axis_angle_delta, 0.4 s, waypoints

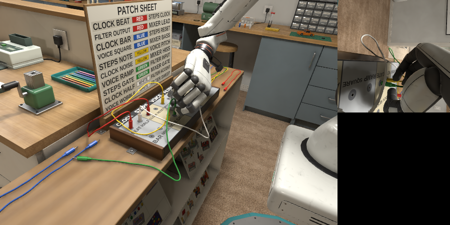R 513 30 70, 50 50 -71, -71 71 0, 8, tips 24 46 155, 25 88 157, 9 61 105, -14 57 93, -31 57 83. Base. Camera 234 579 421, 40 -76 -51, -87 -50 6

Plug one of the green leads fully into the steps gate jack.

position: 0.0 0.0 0.0; rotation: 0.97 -0.20 0.11 0.3; gripper: 0.2; thumb: 0.0 0.5 0.0; index: 0.1 -0.5 0.0; middle: 0.0 0.1 0.1; ring: 0.0 0.0 0.1; little: 0.1 -0.1 0.1
